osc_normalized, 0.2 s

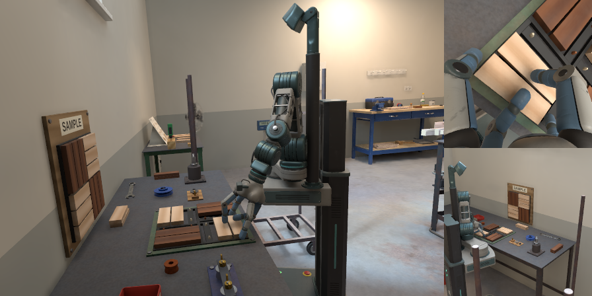R 226 446 31, 42 15 -89, 33 -94 -1, 155, tips 0 -87 158, 41 0 158, 0 87 158, 13 0 136. Base. Camera 98 1352 467, 18 -97 -19, -98 -17 -6

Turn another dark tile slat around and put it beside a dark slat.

[0.010, -0.001, 0.028, 0.000, 0.000, 0.000, -0.94, 0.000, 0.000, 0.000, 0.000, 0.000, 0.000, 0.000, 0.000, 0.000, 0.000, 0.000, 0.000, 0.000, 0.000, 0.000]
